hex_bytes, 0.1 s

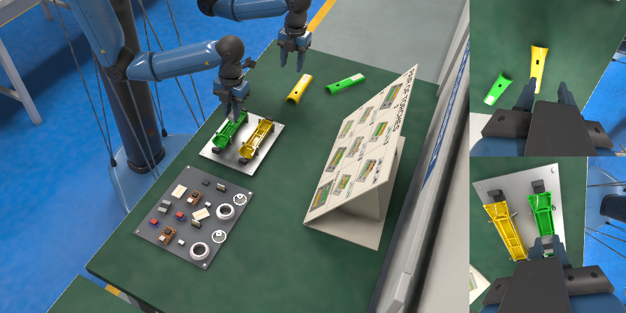R -26 861 919, 0 100 0, -88 0 48, 23. L 168 839 1123, 0 100 0, -88 0 48, 46. Base. Camera 940, -2 75 66, 100 2 0

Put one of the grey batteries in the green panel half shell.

7F28008008087FC800D7A80080080080080080083A800800800
